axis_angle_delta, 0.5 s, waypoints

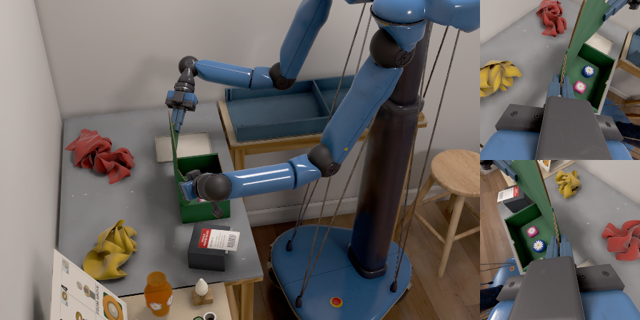R 568 -231 186, 44 69 -57, 84 -54 0, 7. L 610 57 185, 22 -79 -58, -96 -27 0, 7. Base. Camera 899 1428 1446, -25 -73 -64, -95 32 0

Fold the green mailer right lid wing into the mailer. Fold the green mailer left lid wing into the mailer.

right position: -1.0 1.0 -0.1; rotation: 0.00 0.02 -1.00 20.5; gripper: 0.0
left position: -1.3 -0.7 0.0; rotation: 0.01 0.01 1.00 21.0; gripper: 0.0
base: 0.0 0.0 0.0
